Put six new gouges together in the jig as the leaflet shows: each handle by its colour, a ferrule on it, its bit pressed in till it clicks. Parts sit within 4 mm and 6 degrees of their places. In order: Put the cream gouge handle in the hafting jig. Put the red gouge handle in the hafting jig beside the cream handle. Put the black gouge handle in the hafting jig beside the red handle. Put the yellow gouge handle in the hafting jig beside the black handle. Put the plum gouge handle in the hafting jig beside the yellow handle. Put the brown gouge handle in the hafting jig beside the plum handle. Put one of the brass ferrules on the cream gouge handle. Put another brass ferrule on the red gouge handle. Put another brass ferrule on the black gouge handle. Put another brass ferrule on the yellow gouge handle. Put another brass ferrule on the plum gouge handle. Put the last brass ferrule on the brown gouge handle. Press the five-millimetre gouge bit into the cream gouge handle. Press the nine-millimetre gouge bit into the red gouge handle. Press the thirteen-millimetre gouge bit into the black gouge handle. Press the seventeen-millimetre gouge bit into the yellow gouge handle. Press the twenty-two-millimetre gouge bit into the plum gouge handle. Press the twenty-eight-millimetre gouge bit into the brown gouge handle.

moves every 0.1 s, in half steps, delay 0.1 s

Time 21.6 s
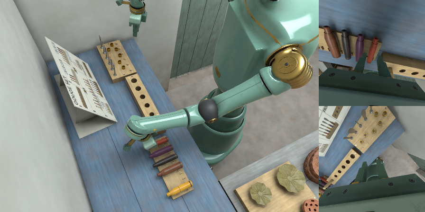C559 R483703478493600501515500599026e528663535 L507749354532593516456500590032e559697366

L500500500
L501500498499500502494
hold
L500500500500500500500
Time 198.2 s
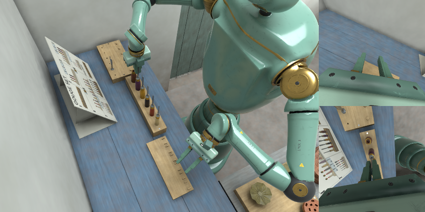C559 R487719431501600502590498544005e498666501 L532715315439560448435500576036e616681292

R501508503
R502504501500502500515
R500502500
R500500500502500501500
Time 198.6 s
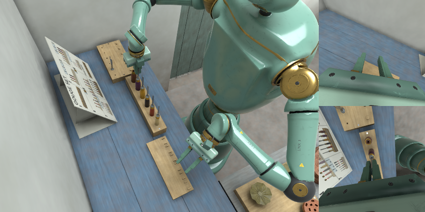C559 R487720431501600501590498543014e498667501 L532715315439560448435500576036e616681292

hold
R501500503
R493496517
R481494533
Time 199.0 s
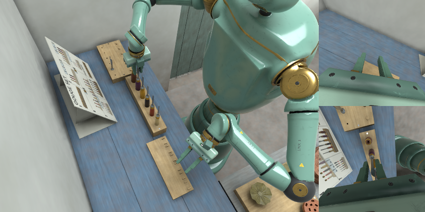C559 R487720431501600502590498543020e498667501 L532715315439560448435500576036e616681292

R462502552
R441510568
R425520572497500501500
R419526571
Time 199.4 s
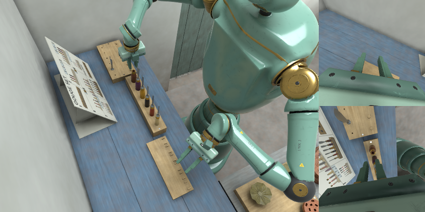C559 R479720441501600502590498543020e501665508 L532715315439560448435500576036e616681292

R415530569
R415528569499500502500
R423526562
R436522553
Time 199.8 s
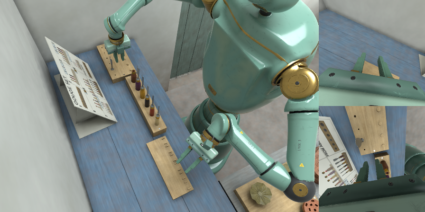C559 R461726456502600500590498543020e504665513 L532715315439560448435500576036e616681292

R454516536
R471510523500500504500
R487504511
hold
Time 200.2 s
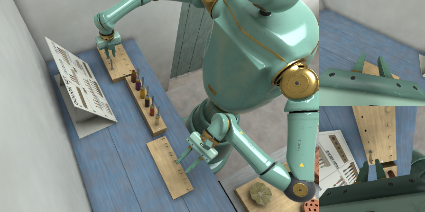C559 R451730464501600500590499544020e504667512 L532715315439560448435500576036e616681292

R500500500500500500500
hold
hold
hold
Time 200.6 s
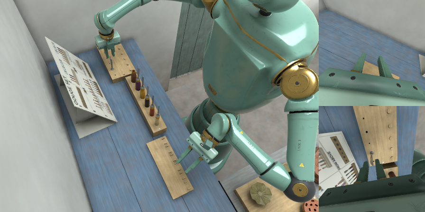C559 R450730465500600500590500543020e504667512 L532715315439560448435500576036e616681292

hold
R499514497
R498530495
R500544496
R501550498
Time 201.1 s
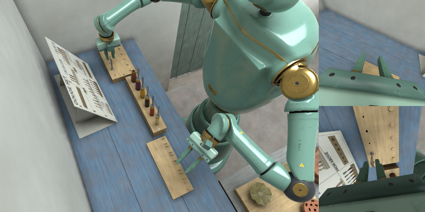C559 R450734464500600500590500543020e504668511 L532715315439560448435500576036e616681292

R500544500
R500530500
R500514500
hold
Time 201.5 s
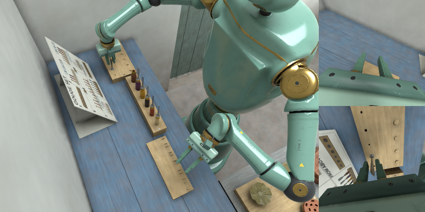C559 R450743464500600500590500544020e504672509 L532715315439560448435500576036e616681292

hold
R502498501500500500480
hold
R500500500
hold
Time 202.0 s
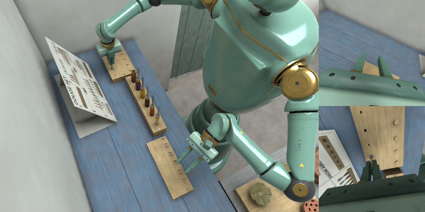C559 R451743464501600500590499544006e505672509 L532715315439560448435500576036e616681292

R498498499
R498486499
R498470499
R502444497
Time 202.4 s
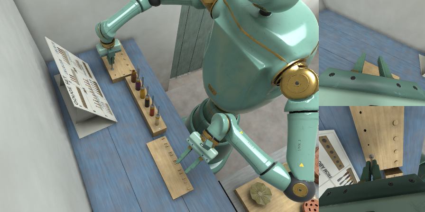C559 R451742464501600500590499544006e505672509 L532715315439560448435500576036e616681292

R508428491
R530426476
R554436462
R566444452
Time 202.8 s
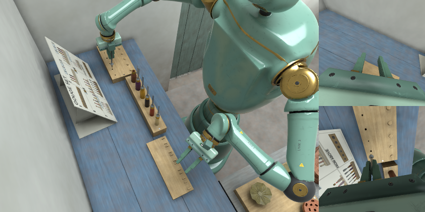C559 R453729462500600500590501543006e504666512 L532715315439560448435500576036e616681292

R570448450
R571450448
R570452450
R563456453
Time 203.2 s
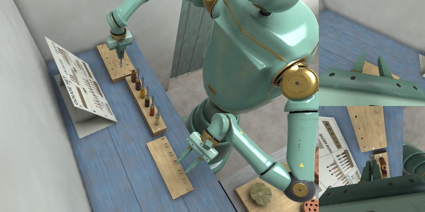C559 R467718452499600500590501543006e504662514 L532715315439560448435500576036e616681292

R551466462
R535476474
R522484485
R511492492
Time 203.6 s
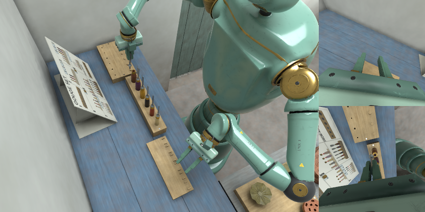C559 R478710444500600500590501543006e502660512 L532715315439560448435500576036e616681292

hold
hold
hold
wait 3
R506504501501500498500
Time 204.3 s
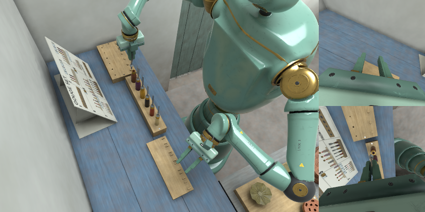C559 R479709443500600500590500543006e502660511 L532715315439560448435500576036e616681292

R511508501
R511510501501500498500
R508510502501500498500
R503510502
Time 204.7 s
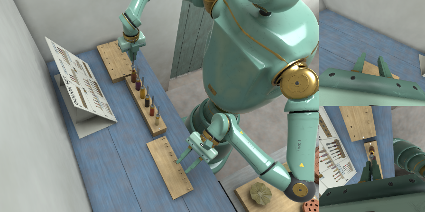C559 R481711443501600500590499543006e502660512 L532715315439560448435500576036e616681292

R502510501
R500514500
R500518500
R500522500
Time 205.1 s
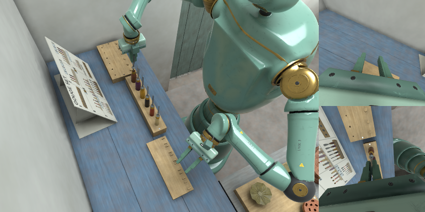C559 R481714443502600501590498543006e502661512 L532715315439560448435500576036e616681292

R500526500
R502528501
R502530501
R500530500
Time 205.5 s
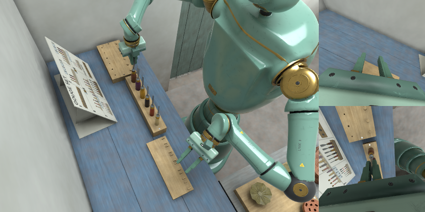C559 R481718443501600501590498543006e503663511 L532714315439560448435500576036e616681292

R500530500
R499522502
hold
hold
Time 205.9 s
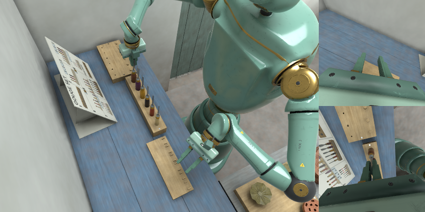C559 R481720443501600501590499544006e503664511 L532714315439560448435499576036e616681292

hold
R502510501
R502500501
R499494502
R500490500
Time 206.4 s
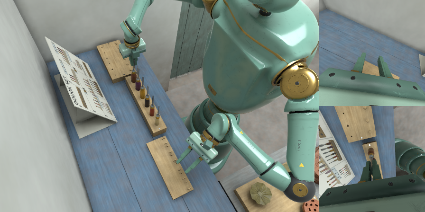C559 R481720443502600501590498544006e503664511 L532715315439560448435500576036e616682292

R502490501
hold
hold
hold
hold
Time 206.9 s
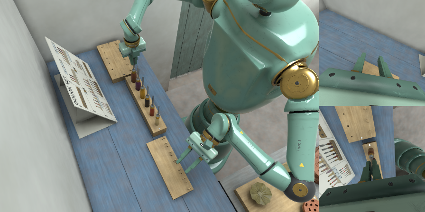C559 R481719443502600501590498543006e503664512 L532714315439560448435500576036e616681292

R501502498
R500506500
R500508500
R500504500500500500515
R500502500500500500514
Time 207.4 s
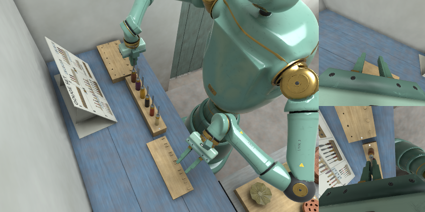C559 R481720443502600501590498544006e503664511 L532715315439560448435500576036e616681292

hold
hold
hold
hold
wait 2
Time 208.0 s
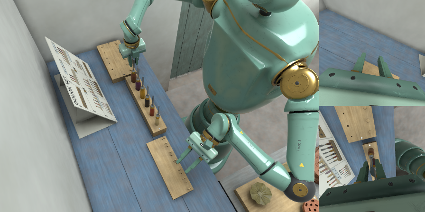C559 R481720443502600501590498544020e503664511 L532715315439560448435500576036e616681292

R500496500
R500484500
R502468501500500500504
R503444504
R504426509500500500507
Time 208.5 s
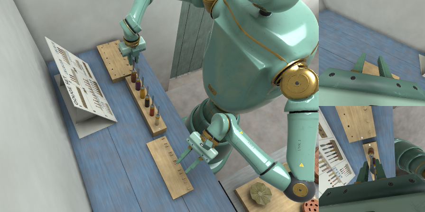C559 R481717443502600500590498543024e503663512 L532715315439560448435500576036e616681292

R513426535
R521434560501500498507
R523446568
R522458558
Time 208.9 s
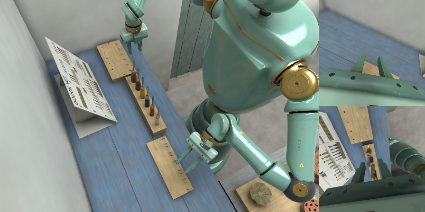C559 R484702450501600500590499543038e506654518 L532715314439560448435500576036e616681292

R516470541
R509482526
R504492514
R500498504500500500505
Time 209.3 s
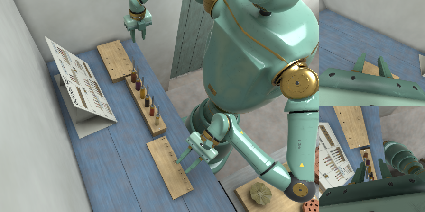C559 R487695459502600500590498543038e512649526 L532715315439560448435500576036e616681292

R500500500
R500500500502500501497
hold
R500500500500500500500
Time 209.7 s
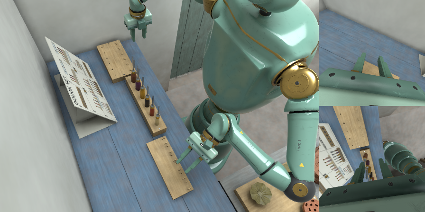C559 R487695460502600501590498543040e512649526 L532715315439560448435500576036e616681292

hold
hold
hold
hold
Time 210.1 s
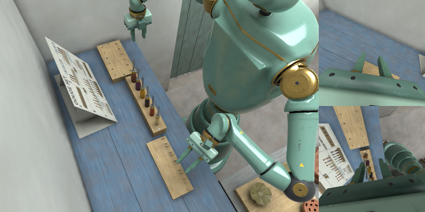C559 R487695460502600501590498543040e512649526 L532715315439560448435500576036e616681292

hold
hold
hold
hold
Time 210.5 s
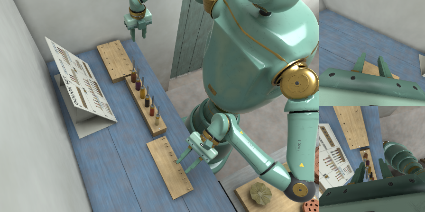C559 R487695460502600501590498543040e512649526 L532715315439560448435500576036e616681292

done
